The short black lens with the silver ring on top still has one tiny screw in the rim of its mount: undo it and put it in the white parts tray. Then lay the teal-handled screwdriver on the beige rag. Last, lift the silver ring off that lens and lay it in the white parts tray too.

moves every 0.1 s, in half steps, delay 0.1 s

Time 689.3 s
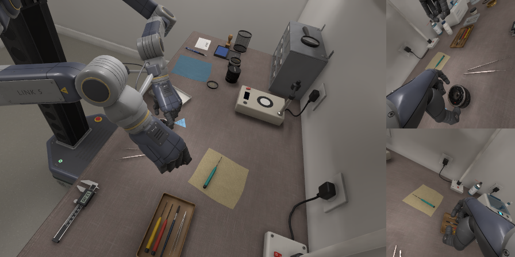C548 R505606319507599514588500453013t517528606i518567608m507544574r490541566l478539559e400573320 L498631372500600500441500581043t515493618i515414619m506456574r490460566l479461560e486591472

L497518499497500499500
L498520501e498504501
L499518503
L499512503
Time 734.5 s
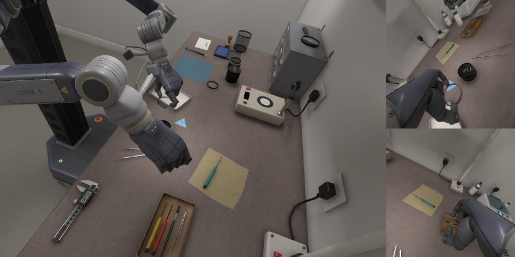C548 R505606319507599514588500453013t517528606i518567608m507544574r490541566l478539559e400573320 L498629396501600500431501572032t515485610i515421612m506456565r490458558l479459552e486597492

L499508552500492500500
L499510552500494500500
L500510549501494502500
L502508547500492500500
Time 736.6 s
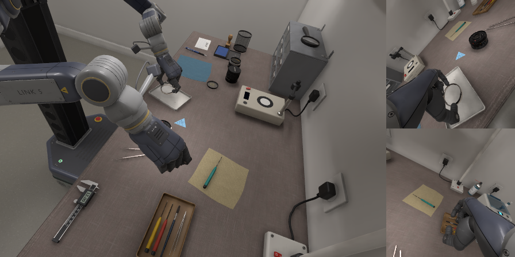C548 R505606319507599514588500453013t517528606i518567608m507544574r490541566l478539559e400573320 L499639423500600500421500562032t515485610i515421612m506456565r490458558l479459552e473606517

L498516501
L499514503
L499512503
L499510503
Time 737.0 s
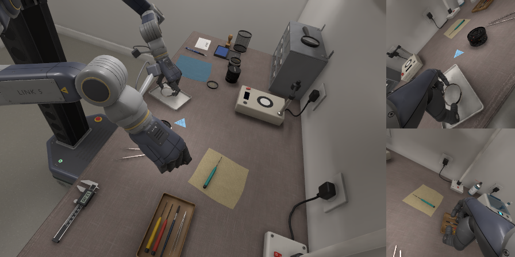C548 R505606319507599514588500453013t517528606i518567608m507544574r490541566l478539559e400573320 L499642423500600500421500562032t515485610i515421612m506456565r490458558l479459552e471608517

L499506503
L498504501
L498502501
hold
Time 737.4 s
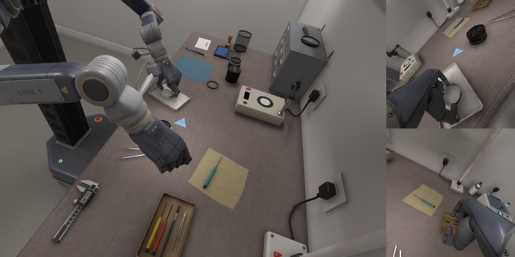C548 R505606319507599514588500453013t517528606i518567608m507544574r490541566l478539559e400573320 L499644423500600500421500562032t515485610i515421612m506456565r490458558l479459552e471608517

L499500503
hold
hold
hold
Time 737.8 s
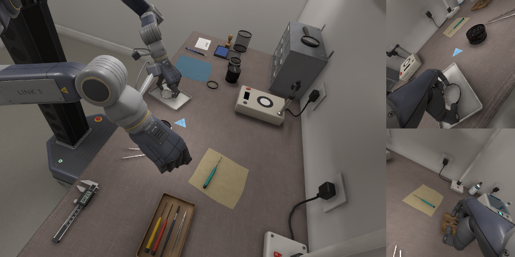C548 R505606319507599514588500453013t517528606i518567608m507544574r490541566l478539559e400573320 L499644423500600500421500562032t515485610i515421612m506456565r490458558l479459552e470608517

hold
hold
hold
hold
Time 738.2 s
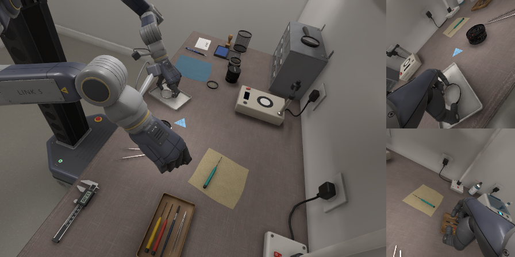C548 R505606319507599514588500453013t517528606i518567608m507544574r490541566l478539559e400573320 L499644423500600500421500562032t515485610i515421612m506456565r490458558l479459552e470608517

hold
hold
hold
hold
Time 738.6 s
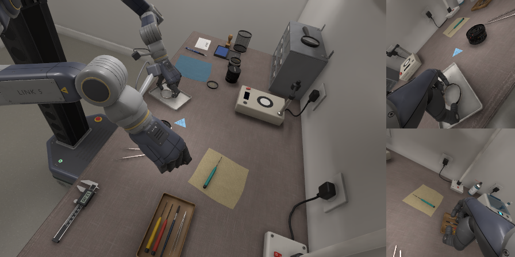C548 R505606319507599514588500453013t517528606i518567608m507544574r490541566l478539559e400573320 L499644423500600500421500562032t515485610i515421612m506456565r490458558l479459552e470608517

hold
hold
hold
hold
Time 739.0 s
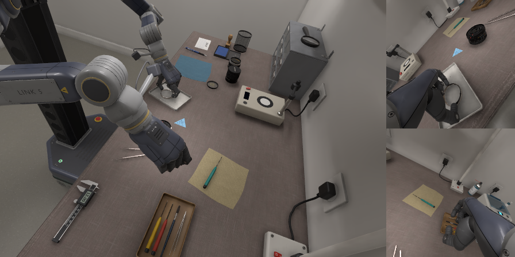C548 R505606319507599514588500453013t517528606i518567608m507544574r490541566l478539559e400573320 L499644423500600500421500562032t515485610i515421612m506456565r490458558l479459552e470608517

hold
hold
hold
hold
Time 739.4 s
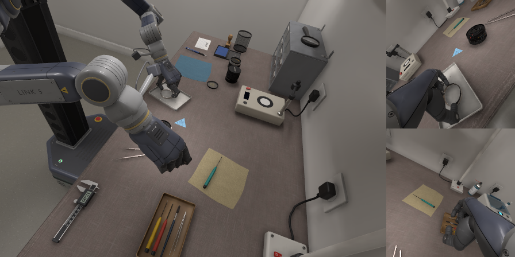C548 R505606319507599514588500453013t517528606i518567608m507544574r490541566l478539559e400573320 L499644423500600500421500562032t515485610i515421612m506456565r490458558l479459552e470608517

hold
Li500502499l500499500
Lt500499500i500501500l500499500
Lt500500501i500500501l500501500
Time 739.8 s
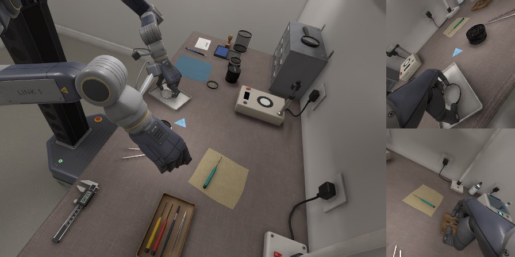C548 R505606319507599514588500453013t517528606i518567608m507544574r490541566l478539559e400573320 L499644423500600500421500562032t515485610i515421612m506456565r490458558l479459552e470608517

Lt500502503i500498503l500501500
Lt500503504i500498504
Lt500502503
hold
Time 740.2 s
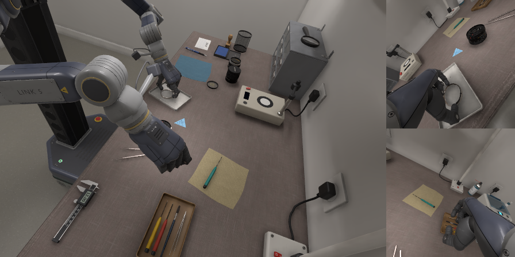C548 R505606319507599514588500453013t517528606i518567608m507544574r490541566l478539559e400573320 L499644423500600500421501562036t515488614i515419615m506456565r490458557l478460552e470608518

L498498501t498500501
L498496501t499500501i500499502
L499492503t500501502i500499503e507492501
L499488503
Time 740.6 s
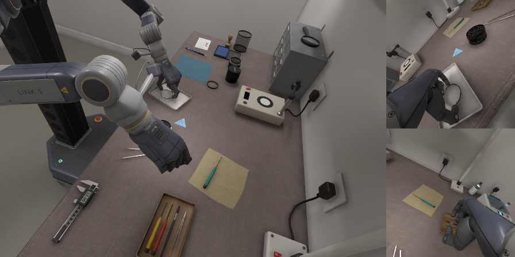C548 R505606319507599514588500453013t517528606i518567608m507544574r490541566l478539559e400573320 L499644423500600500421500562037t514488615i515418617m506456565r490458557l478460552e471608518

L499480503t501502501i500499500m500501503r500500502l500500502
L498472501m500500506r500500504l501502503
L498460501t500502500i500498499m500500506l501501505
L499448503m500500505r499500503
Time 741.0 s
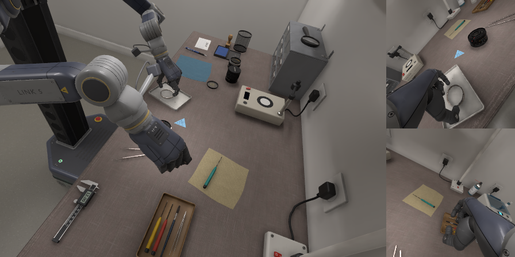C548 R505606319507599514588500453013t517528606i518567608m507544574r490541566l478539559e400573320 L499639423500600500421501562039t515490617i515416618m506456569r490458560l479461555e474606517

L499444509t500501500i500499500m500500504l500500503
L500446517r500500502e519474505
L500440528l500500502e517472515
L501430540r500500501e513472523
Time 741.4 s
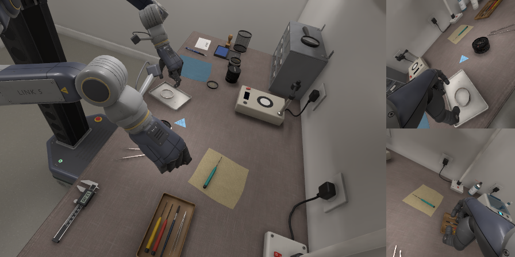C548 R505606319507599514588500453013t517528606i518567608m507544574r490541566l478539559e400573320 L499627426500600500421501562041t515491617i515415618m506456574r490458563l479461559e477600518

L502430553r500501501e506472532
L501436562e497474542
L502442564r500501501
L500450560r500501501
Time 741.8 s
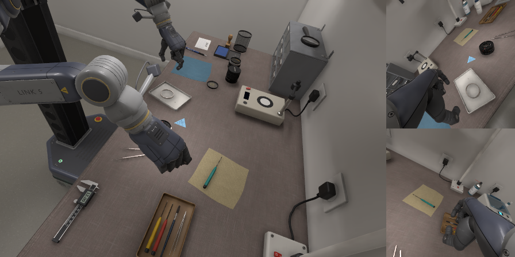C548 R505606319507599514588500453013t517528606i518567608m507544574r490541566l478539559e400573320 L500612437501600499421501562041t515491617i515415618m506456574r490459565l478461560e477595526

L500460549
L500470539r500501501
L499482524
L500492511
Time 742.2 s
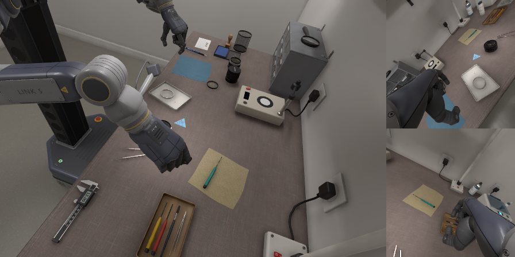C548 R505606320507599514588500453013t517528606i518567608m507544574r490541566l478539559e400573320 L500604447501600499421501562041t515491617i515415618m506456574r490460566l478461560e475593532

hold
hold
hold
hold
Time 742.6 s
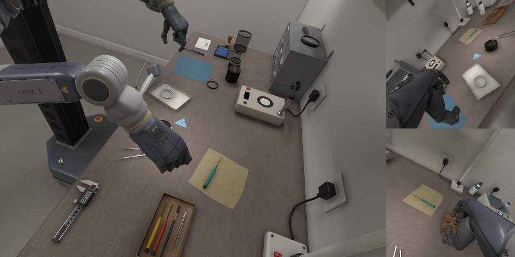C548 R505606319507599514588500453013t517528606i518567608m507544574r490541566l478539559e400573320 L500603448500600500421500562041t515491617i515415618m506456574r490460566l479461560e475593532

hold
hold
hold
hold
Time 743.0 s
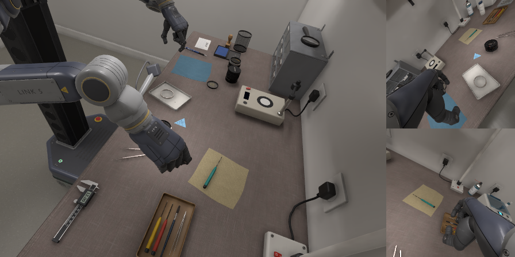C548 R505606319507599514588500453013t517528606i518567608m507544574r490541566l478539559e400573320 L500603448500600500421500562041t515491617i515415618m506456574r490460566l479461560e475593532

hold
hold
hold
hold
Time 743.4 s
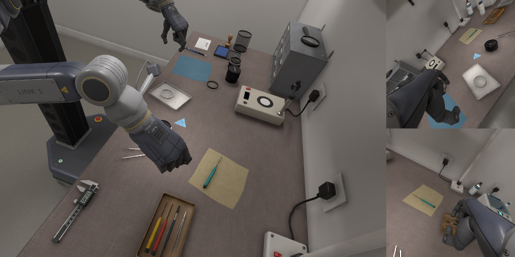C548 R505606319507599514588500453013t517528606i518567608m507544574r490541566l478539559e400573320 L500604448500600500421500562041t515491617i515415618m506456574r490460566l479461560e475593532

done
